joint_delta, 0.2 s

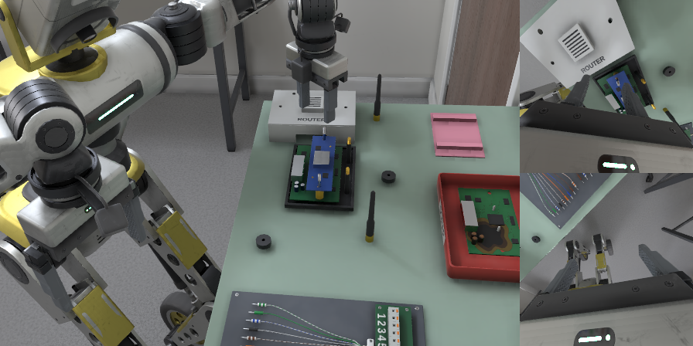R joints 131 60 -95 124 -56 103 -113, 301 -221 213, 0 0 -100, 0 -100 0, 110. L joints 92 87 -75 136 -78 101 -57, 281 314 97, 1 0 -100, 96 -30 1, 58. Torso joints 284. Base. Camera 733 -459 725, -46 60 -66, 82 56 -7

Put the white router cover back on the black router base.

L483612507520494491641500 B500500500
